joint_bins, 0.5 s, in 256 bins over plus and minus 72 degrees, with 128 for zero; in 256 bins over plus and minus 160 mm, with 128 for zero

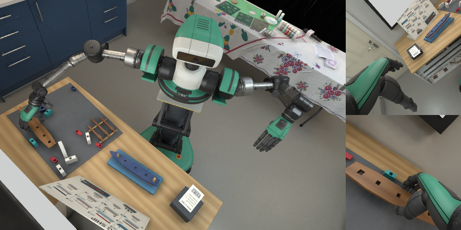R joints 78 89 -93 63 109 -34 -5, 449 -701 52, 4 8 -100, 90 -44 0, 48, tips 16 15 124, 21 78 125, 4 78 126, -13 78 121, -28 74 109. L joints 92 118 -50 120 124 -84 -18, 297 411 364, 0 0 -100, -87 49 1, 96, tips 15 12 123, 21 -106 124, 4 -106 125, -13 -107 122, -28 -104 102. Torso joints 243. Base. Camera 894 -8 1146, -59 -1 -81, -25 95 17

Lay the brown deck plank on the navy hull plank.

133 142 143 164 95 112 162 87 128 128 128 128 128 128 128 128 128 128 128 128 128 128 128 128 128 128 128 128 128 128 255 128 128 128 128 128 128 128 128 128 128 128 128 128 128 128 128 128 128 128
